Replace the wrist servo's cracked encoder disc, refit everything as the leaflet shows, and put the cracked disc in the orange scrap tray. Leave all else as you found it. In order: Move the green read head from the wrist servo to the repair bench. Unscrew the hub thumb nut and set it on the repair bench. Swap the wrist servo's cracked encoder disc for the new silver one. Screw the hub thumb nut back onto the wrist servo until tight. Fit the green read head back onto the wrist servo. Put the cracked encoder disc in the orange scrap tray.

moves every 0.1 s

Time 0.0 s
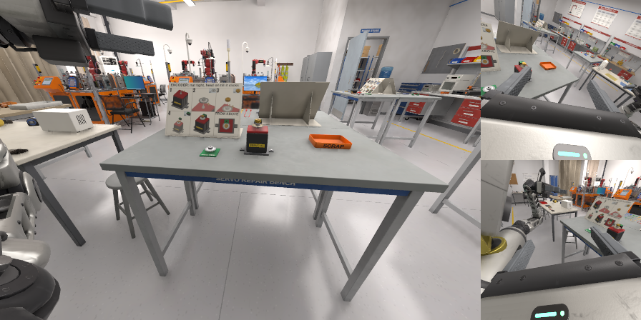C528 R546506263416507554552476582110e608572229 L468492318580507559559486421110e393551300

hold
R500498500 L500498500
R500493500e500493500 L500493500e500493500
R500487500e500487500 L500487500e501487501
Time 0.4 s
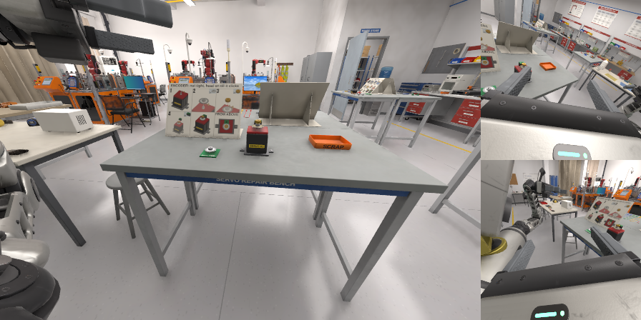C528 R546504263416507554552476582110e608572230 L468490318580507559559486421110e392551299

R500481500e500481500 L500482500e500482500
R500477500e501476501 L500477500e498476498
R500475500e501474501 L500474500e497473497
R500476500e501476501 L500475500e498475498
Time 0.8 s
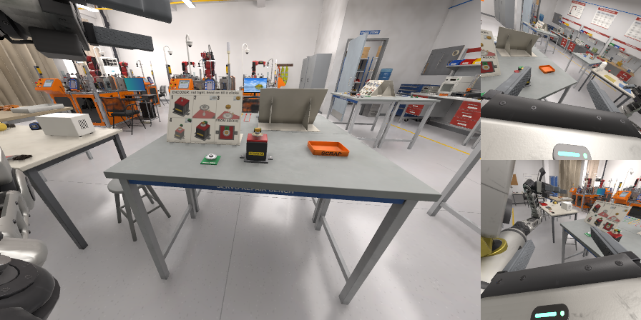C528 R548505266417507555552476582110e610572232 L470491321581507559559486421110e394551302

R500478500e500478500 L500478500e499478499
R500479500e500480500 L500480500e501480501
R500480500e500480500 L500480500e501480501
R500481500e500481500 L500481500e501481501
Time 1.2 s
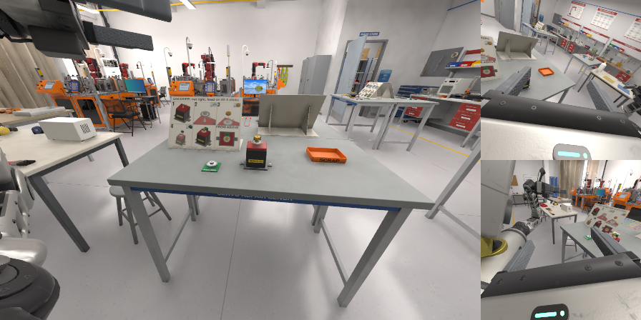C527 R549499266417507555552476582110e612567232 L472485321581507558559486420110e395546302

R500481500e500481500 L500481500e500481500
R500482500e500482499 L500482500e501482500
R500481500e500481500 L500480500e500480500
R500481500e500481500 L500481500e500481500
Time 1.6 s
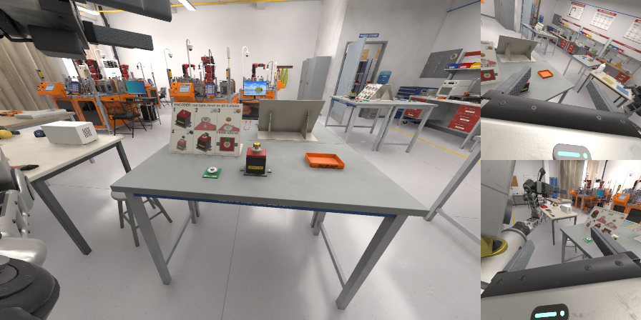C528 R550499267416507554551476582110e613566234 L472485322580507559559486421110e396545303

R500481500e500481500 L500481500e500482500
R500482500e499482499 L500482500e501482501
R500482500e499483499 L500482500e502483502
R500485500e498486498 L500486500e504487504
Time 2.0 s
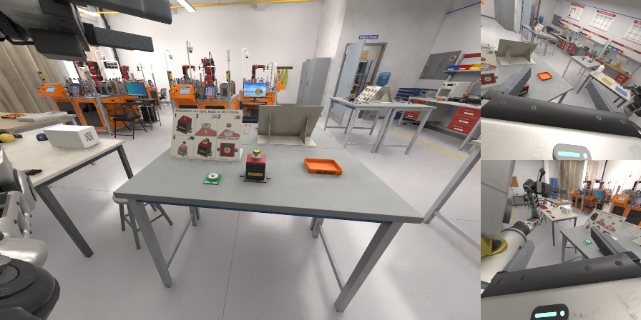C527 R549498266416507554552476582110e612565232 L471484321580507559559486421110e395544302

R500491500e498491498 L500491500e503492503
hold
hold
hold
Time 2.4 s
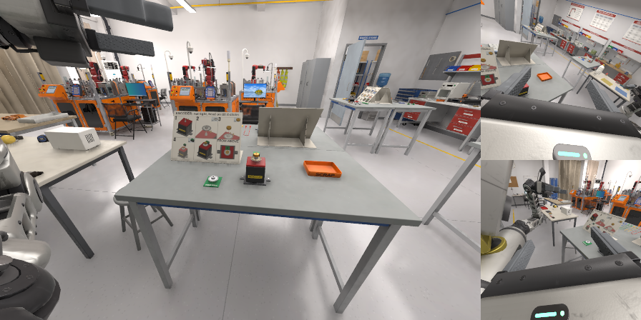C527 R548502265416507554551476582110e610568232 L470488320580507559560486421110e395548302

hold
hold
B504500500
B513500501
B524500503
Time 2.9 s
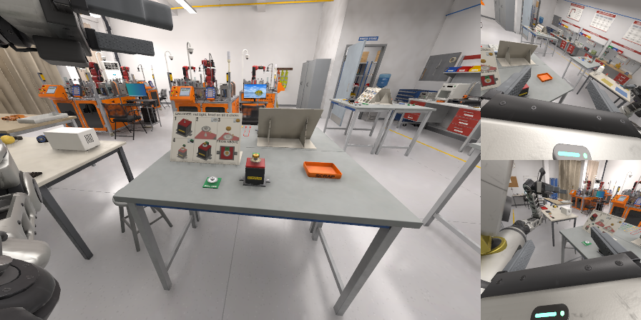C528 R550502263417507555552476582110e611569228 L473488318581507558559486420110e397548300

B534500504
B544500505
B552500506
B558501507
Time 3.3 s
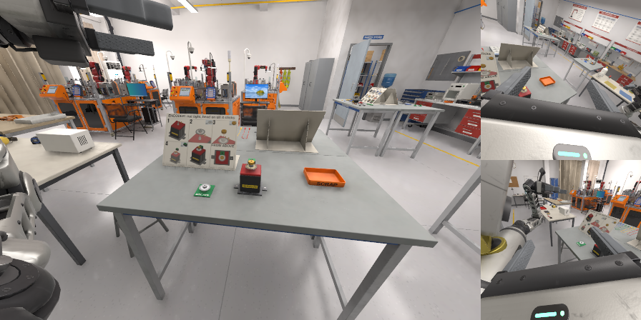C527 R554501271416507554552476582110e615567234 L476487325580507559559486421110e399546305

B563501507
B566501508
B568500508
B568500508
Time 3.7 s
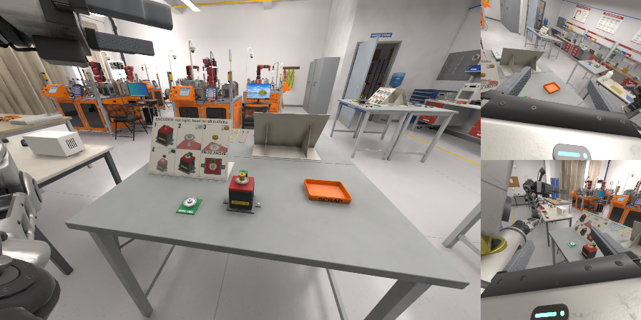C528 R551500268416507554552476582110e611566231 L473486323580507559559486421110e396545302

B566500507
B561501507
B556501507
B549500506
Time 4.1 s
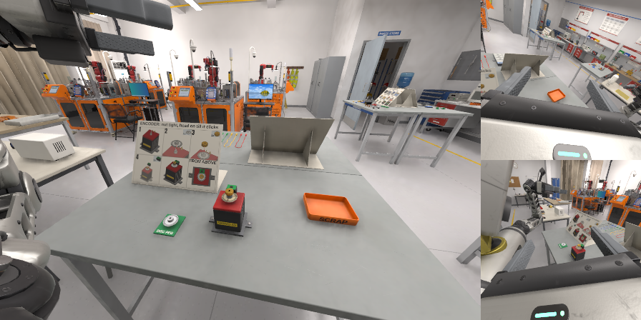C528 R550504266417507555552476582110e611570229 L473490321581507559559486420110e396549301

B541500505
B532500503
B522500502
B511500501
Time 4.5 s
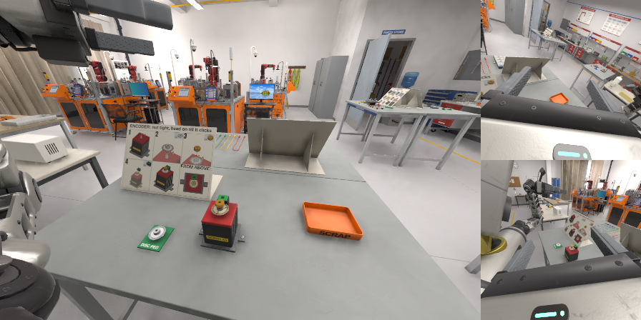C528 R549502267416507554551476582110e611568233 L471488322580507559559486421110e395548303

B503500505
B499500516
B499500531
L499500500 B500500546
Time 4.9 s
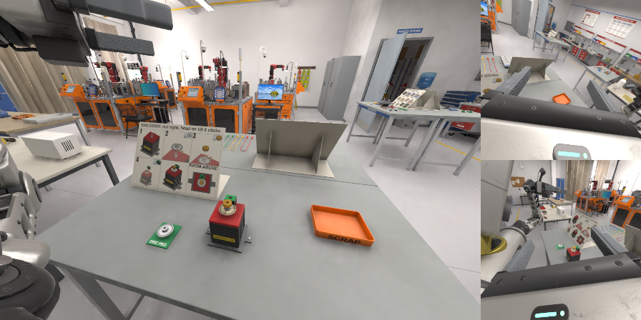C528 R547500267416507554551476583110e610567232 L469487322580507559560486421110e395546305

R499500501 B501500557
L499500500 B501500566
B500500571
B500500572
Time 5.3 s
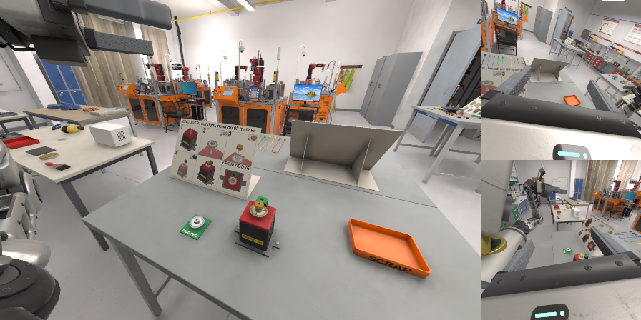C528 R549501267415507552550476584110e613567232 L470487320579507561561486422110e398547303

B500500569
B500500562
B500500553
B500500540
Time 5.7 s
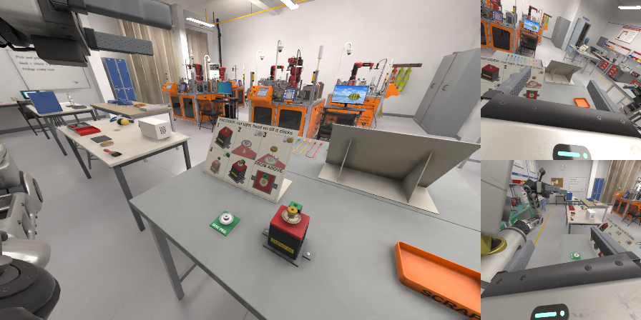C527 R551503268415507553550476583110e614570233 L472489321580507560561486422110e399549304

L501500500 B500500526
B500500511
R501500499 L502500500
hold
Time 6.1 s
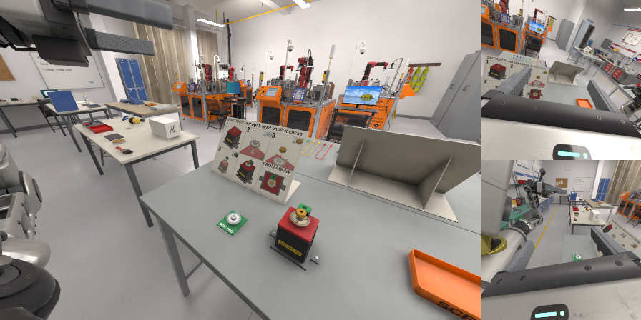C528 R548499263416507554551476582110e610565229 L470485318580507559560486421110e394544299

L500500500
hold
hold
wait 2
L500501501
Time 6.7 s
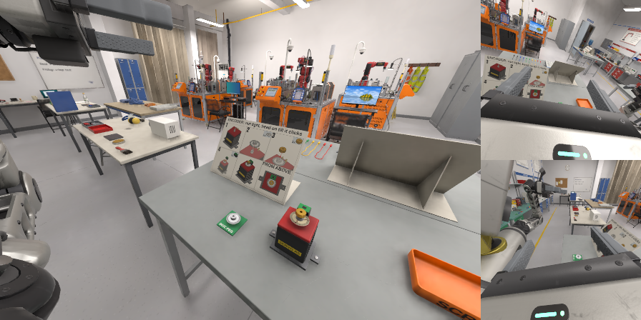C528 R548499263416507554551476582110e610565229 L470485318580507559560486421110e394544299

L501503504498500500500
L503505508496500500500
L505508512495499499500e506503505
L507512515493499499500e509508509
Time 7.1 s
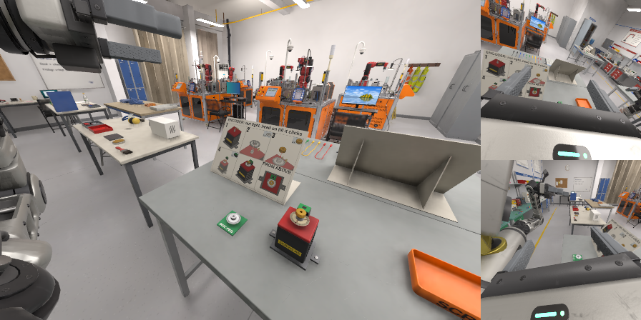C528 R548499263416507554551476582110e610565229 L471488322580510559560481422110e395546300

L509515518491500500500e510509510
L511518520490500500500e511508509
L515522521489499501500e513509511
L519525523488499501500e515510512
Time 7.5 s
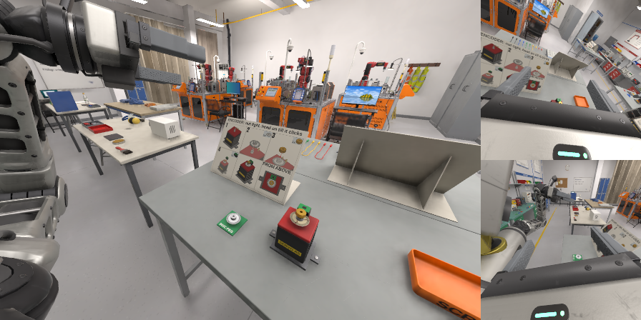C528 R548499263416507554551476582110e610565229 L477496330579520557561469427110e400549304

L523528523487500502500e517509513
L527532521486500503500e520509514
L531534518487500505500e524508516
L535536515487500506500e525507516
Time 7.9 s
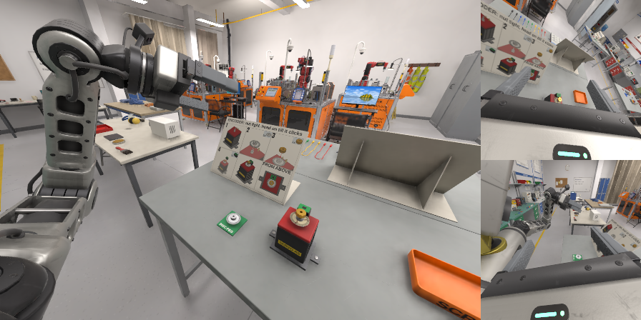C528 R548499263416507554551476582110e610565229 L489510339578535552562459434110e409553311

L537539511488500507500e525506514
L539540507489500508500e527505514
L541540503491500510500
L542540499492501511500
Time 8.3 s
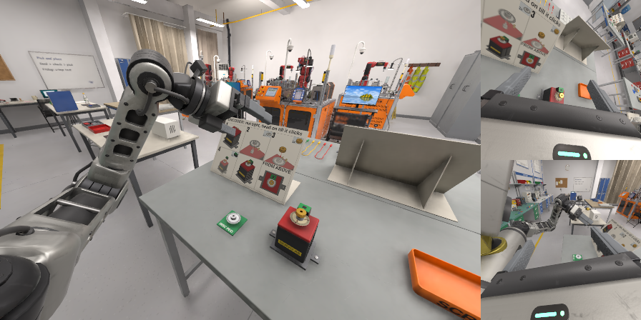C528 R548498263416507554551476582110e610565229 L507527342572553545568457440110e421555317

L541540494494501511500
L538539491496500512500e529499510
L536537489498500513500e528494510
L532535488499500513500e529496508
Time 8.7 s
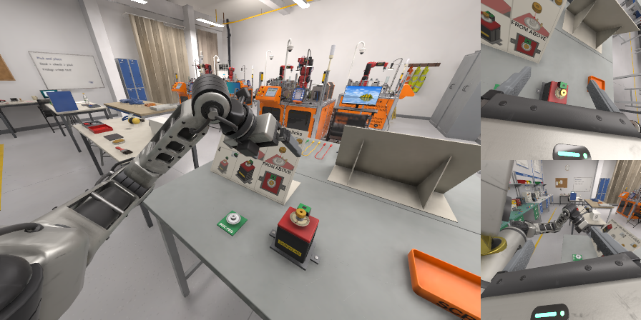C528 R548499263416507554551476582110e610565229 L523544338561567541575467442110e434555322

L529534487501501512500e528496506
L526531487502501511500e525494505
L522527487504500511500e524493505
L518524489505500510500e521492504
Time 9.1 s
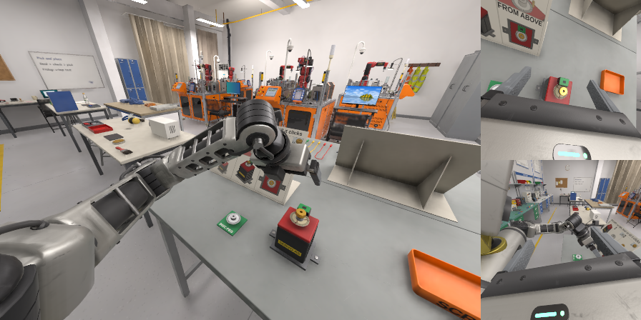C528 R548499263416507554551476582110e610565229 L534557333549575544579483441110e445553324

L515521490505500509500e519493503
L512518491505500507500e518497501
L509515493504500506500e513497501
L507511495504500505500e511495501
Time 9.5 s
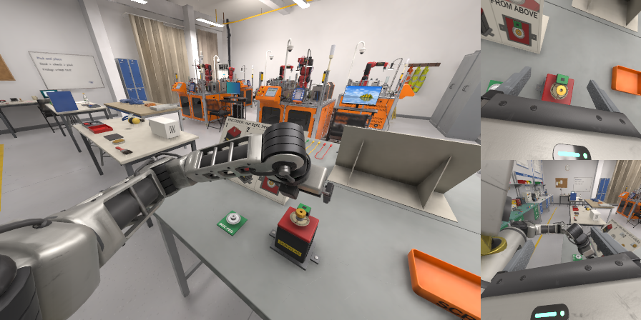C528 R548499263416507554551476582110e610565229 L538564330541577550580496440110e453550325

L505508496503500504500e508496501
L503506497502500503500
hold
hold
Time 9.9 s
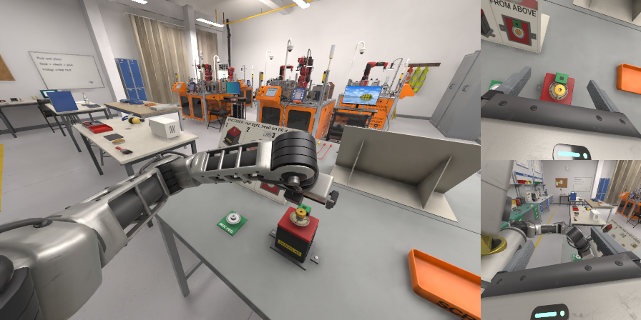C528 R548499263416507554551476582110e610565229 L540566329538577552580500440110e456549325

hold
L500500500500501500462
hold
L500500500500500500500
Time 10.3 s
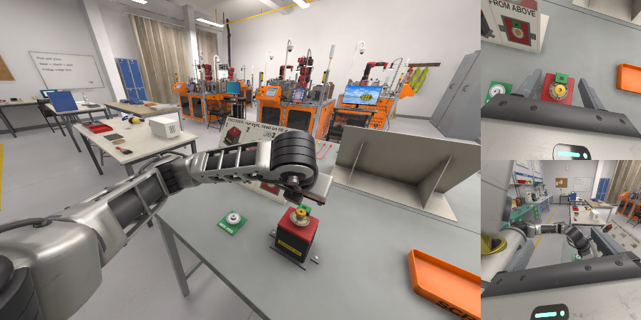C528 R548499263416507554551476582110e610565229 L540566329539577551580500440072e456549326

hold
hold
hold
L503506501500500500476
L506513503
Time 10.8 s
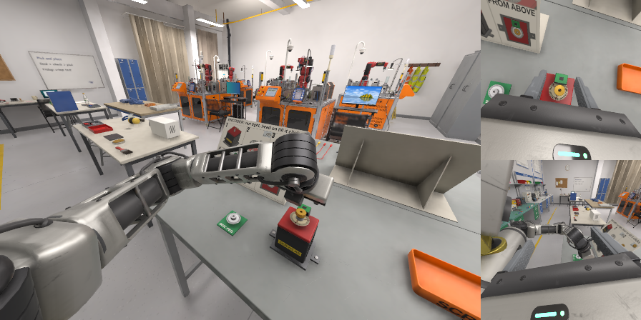C528 R548499263416507554551476582110e610565229 L540568329538577551580500440048e456550325

L509521505
L510526506
L507525504
L503521502
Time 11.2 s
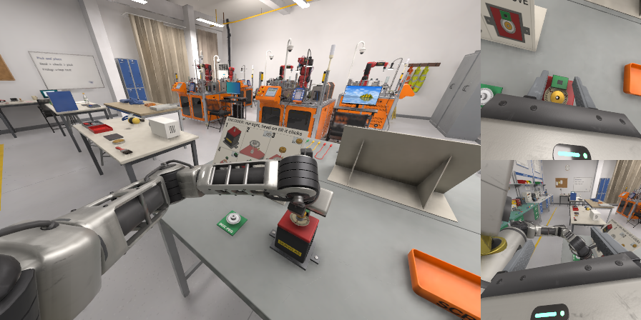C528 R548499263416507554551476582110e610565229 L544578331538577551580500440048e456554324

L501514500500501499500
L500508500
hold
hold
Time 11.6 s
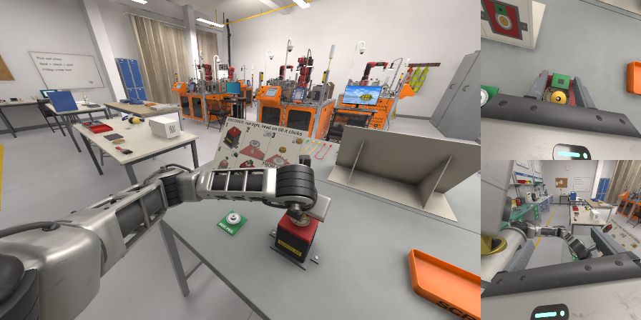C528 R548499263416507554551476582110e610565229 L544581331539576551579500439048e455557324

L500500500500500500460
L500500500500500500460
L500500500500500500460
L500500500500500500490
L500500500500500500490
L500500500500500500490
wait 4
L500499500
L500497500
L500494500
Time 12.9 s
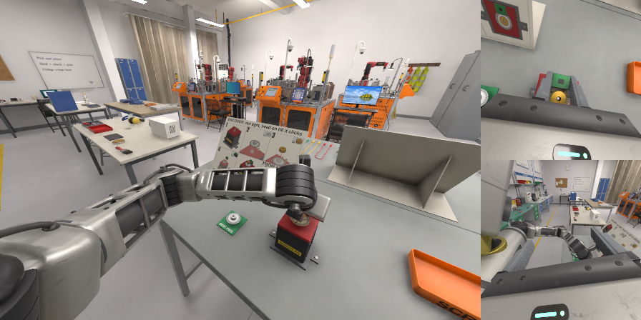C528 R548499263416507554551476582110e610565229 L544581331539577551579500439031e455556324

L500490500
L500483500
L499476501
L495480504
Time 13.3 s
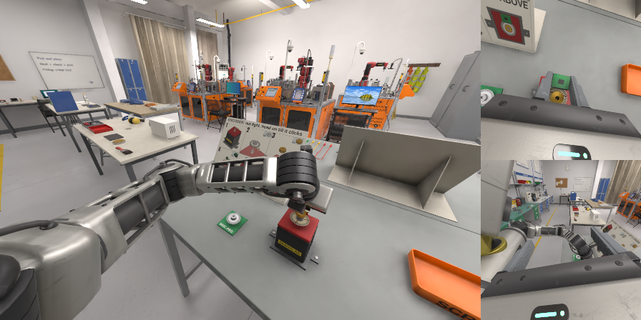C528 R548499263416507554551476582110e610565230 L544574332540576551579499439031e456554325

L490487510500501501500
L480493519500503501500
L472501526500504500500
L468511531500505500500
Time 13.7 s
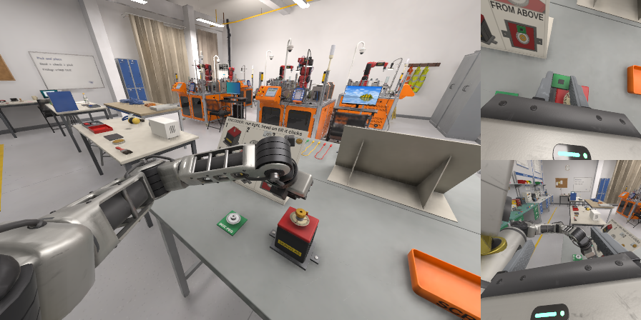C528 R547499263416507554551476582110e610565229 L534572341542576550577500436031e446552325

L467520533500505500500
L469529530500505500500
L473536526500505499500
L480542520500505499500
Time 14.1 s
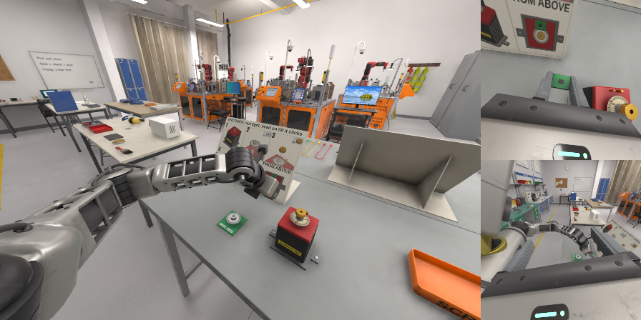C528 R548499263416507554551476582110e610565229 L522586353546576546571499430031e428555320

L485544515500505500500e480509489
L491541509500504500500e488507492
L495536504500503500500
L497528501500502500500
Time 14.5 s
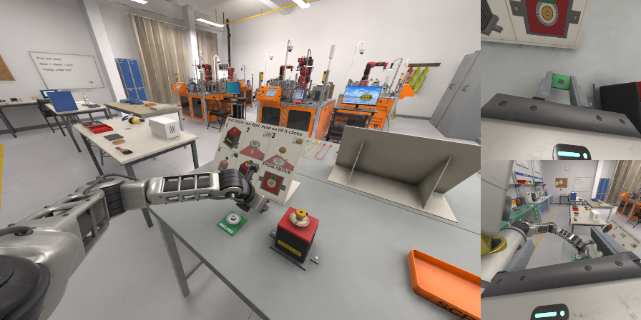C528 R547503265417507555552476582110e609569230 L519606358549576543566499425031e422563319

L499520501
L500512500
L501506499
L500503500
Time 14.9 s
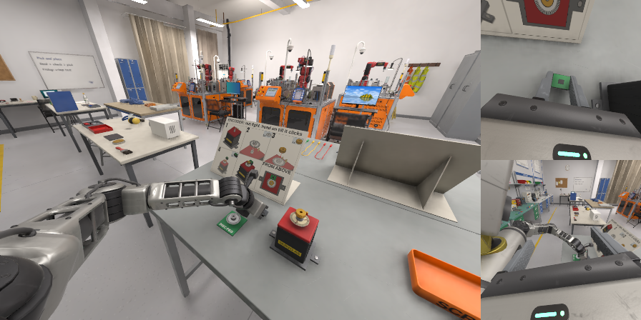C528 R547503265417507555552476582110e609569230 L519611358549576543566499425031e422565318

hold
hold
L500501500500500501515
hold
hold
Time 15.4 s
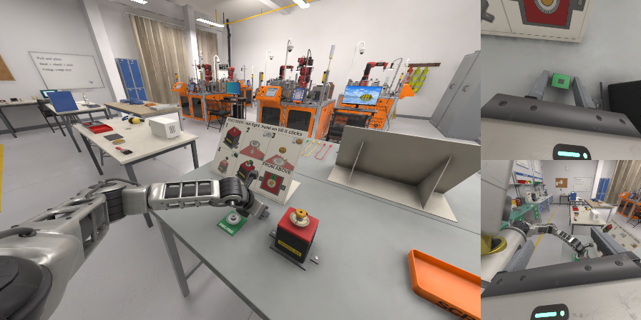C528 R547503265417507555552476582110e609569230 L519611358549576543566500425046e422565318

hold
L500499500
L500495500
L500490500500501500500
L500481499499503502500
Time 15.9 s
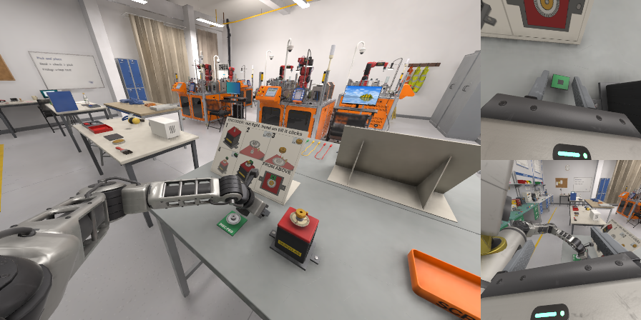C528 R547503265417507555552476582110e609569230 L519609358549576542566500425046e422564318

L500474498498505504500
L501470497498509507500
L502470495498512510500
L504470492497513511500
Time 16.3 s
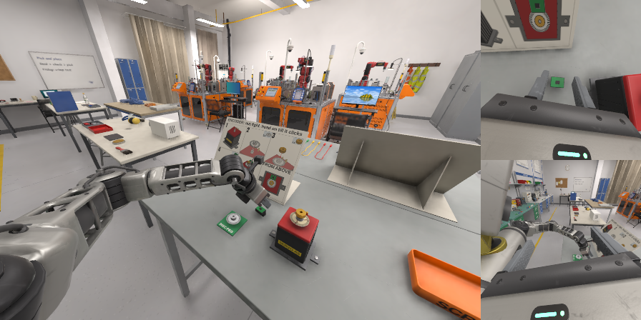C528 R547503265417507555552476582110e609569230 L519597357546582534556504417046e424558322

L505471490497514511500
L506472488497514511500
L508474485497514511500
L511477483497514511500
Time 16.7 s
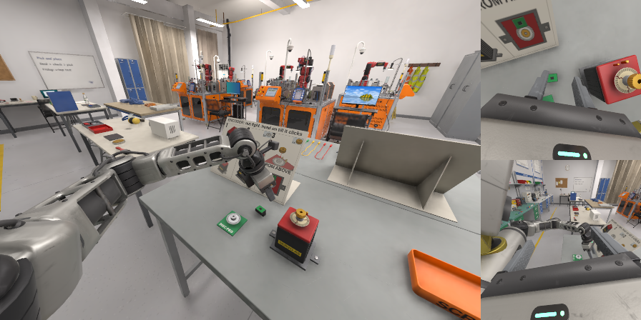C528 R547503265417507555552476582110e609569230 L522585351537590522536508407046e432551326

L512479481497514511494
L513481479497514511500
L515484477497513511500
L516488475497513511500
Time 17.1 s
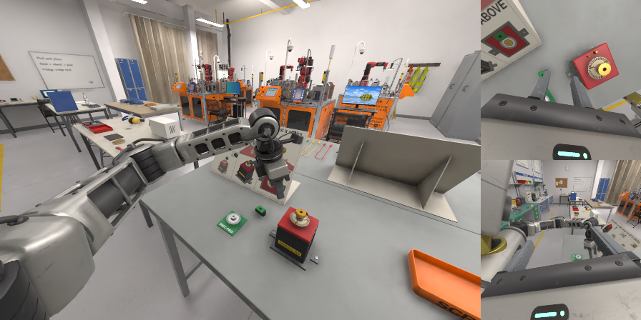C528 R547503265417507555552476582110e609569230 L527577342526596511515508401040e445545329

L516491474497514512500
L517495474497514511500
L517499475497513511500
L515506477497513510500e529488498
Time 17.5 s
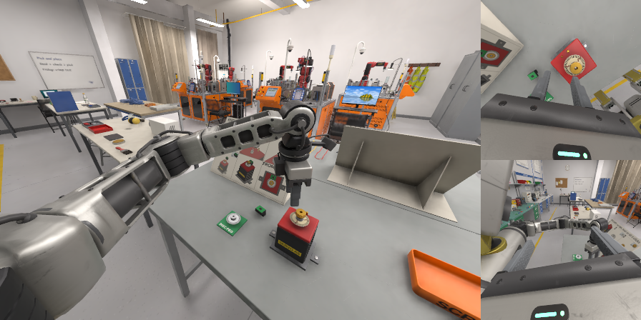C528 R547503265417507555552476582110e609569230 L534574332512599504496504400040e460541329

L512511481498511509500e523488497
L507515488498508506500e515495498
L504516494499504503500
L502514498499502501500
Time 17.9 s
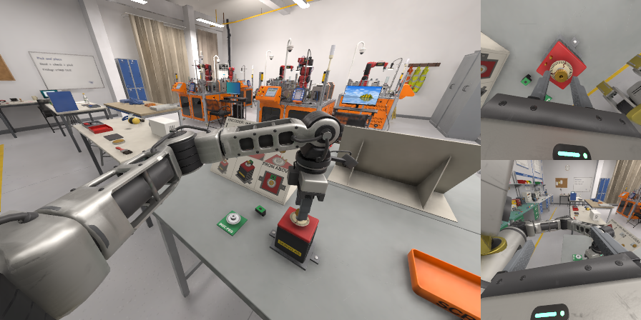C528 R548499263416507554551476582110e610565229 L538576324500600500482500402040e467535326

L501508499
L500504500500500500500
hold
hold
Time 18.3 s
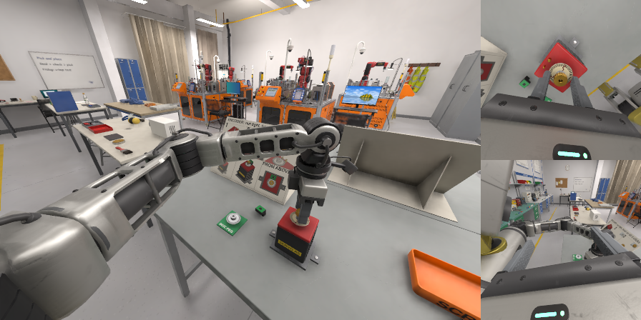C528 R548499263416507554551476582110e610565229 L538579324500600500482500402040e467536326

hold
L500499500
L500499500500500500460
hold
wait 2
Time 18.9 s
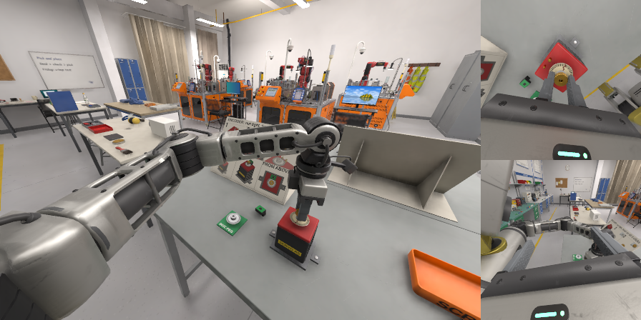C528 R548499263416507554551476582110e610565229 L538578324500600500482500402025e467536326

hold
hold
L500500500500479500500
L500499500500459500500
L500499500500451500500
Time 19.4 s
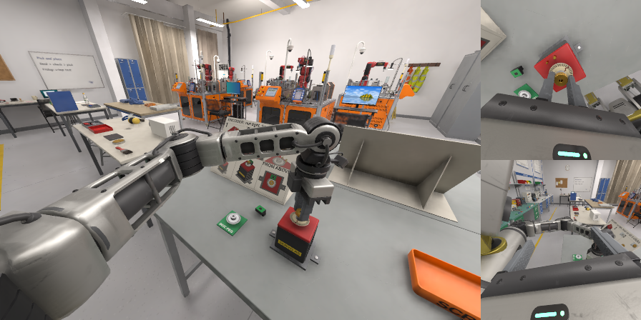C528 R548499263416507554551476582110e610565229 L538578324500600500520500402025e467536326

L500499500500450500500
L500499500500450500500
L500498500500450500500
L500498500500450500500
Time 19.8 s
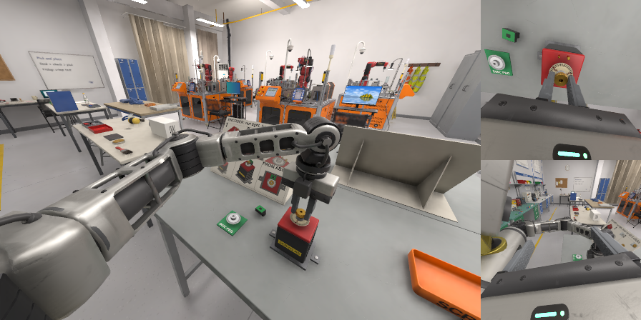C528 R548499263416507554551476582110e610565229 L538578324500600500581500441025e467536325

L500498500500450500500
L500498500500450500500
L500498500500450500500
L500497500500450500500
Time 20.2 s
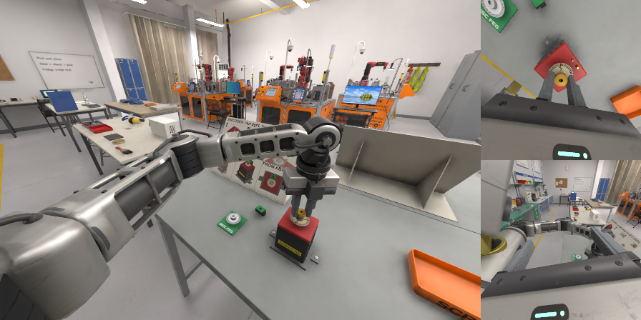C528 R548499263416507554551476582110e610565229 L538578324500600500599500511025e467537325

L500497500500450500500
L500497500500450500500
L500497500500450500500e499490501
L500496500500450500500
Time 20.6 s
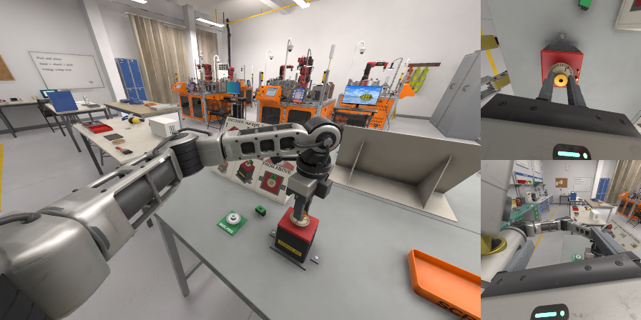C528 R548499263416507554551476582110e610565229 L538578323500600500566500575025e467536325

L499496500500453500500
L499496500500470500500
hold
hold
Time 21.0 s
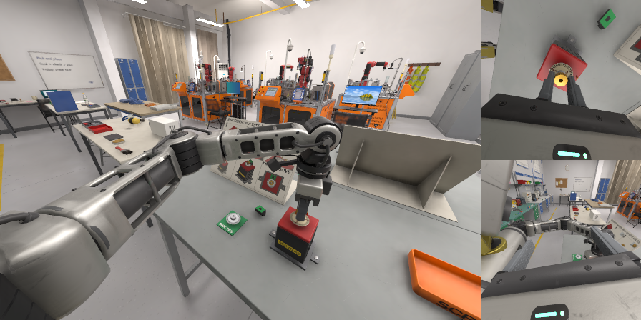C528 R548499263416507554551476582110e610565229 L538578323500600500536500593025e467535325

hold
L500500500500500500500
hold
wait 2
L499500500500500500510
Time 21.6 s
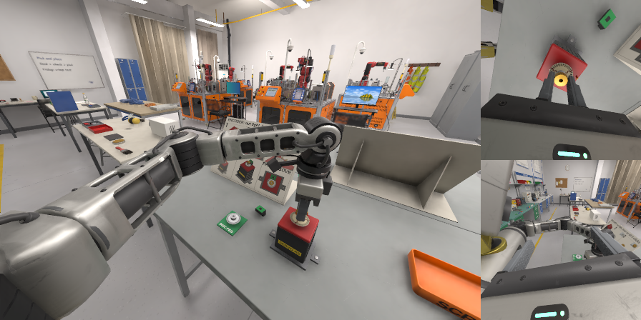C528 R548499263416507554551476582110e610565229 L538578324500600500535500594025e467535326

hold
hold
L500500499
L500500499500509500500
